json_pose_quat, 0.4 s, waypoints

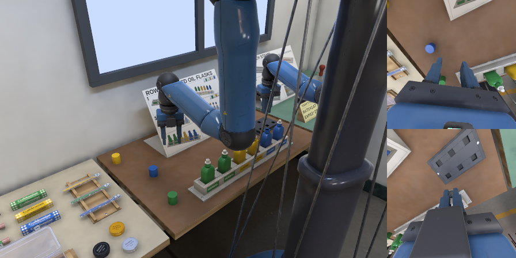R 457 -184 125, 1 0 -100, -8 -100 0, 11. L 334 309 149, 0 0 -100, -22 -97 0, 45. Base. Camera -557 542 710, 82 -30 -49, -35 -94 -2
{"right": {"position": [0.457, -0.184, 0.125], "rotation": [0.000, 0.999, -0.040, 0.004], "gripper": 0.011}, "left": {"position": [0.334, 0.309, 0.149], "rotation": [0.001, -0.994, 0.113, -0.002], "gripper": 0.045}, "base": [0.000, 0.000, 0.000]}

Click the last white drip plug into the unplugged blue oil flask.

{"right": {"position": [0.365, -0.124, 0.157], "rotation": [-0.002, 0.999, -0.040, 0.000], "gripper": 0.000}, "left": {"position": [0.334, 0.308, 0.149]}}
